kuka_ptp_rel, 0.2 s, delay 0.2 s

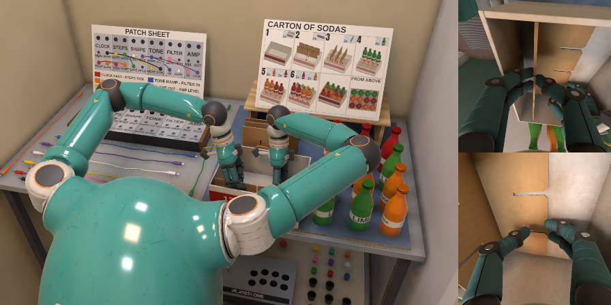R joints 108 74 -84 105 -75 92 -124, 450 -254 38, -25 -9 -96, 97 -4 -25, 25, tips 0 -16 145, 12 22 147, -12 30 147. L joints 125 31 -79 101 -76 67 94, 372 -147 105, -9 -32 -94, 100 -4 -8, 0, tips 0 7 143, 12 -7 145, -12 -6 146. Torso joints 391. Base. Camera -503 -353 955, 75 20 -63, 25 -97 -2

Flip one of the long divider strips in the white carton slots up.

R: PTP_REL {A1 -0.05, A2 -0.03, A3 0.02, A4 -0.05, A5 0.23, A6 0.05, A7 0.02}
R: GRIP(22.6)
R: SET_index({index_x 0.0, index_y -4.4, index_z -1.8})
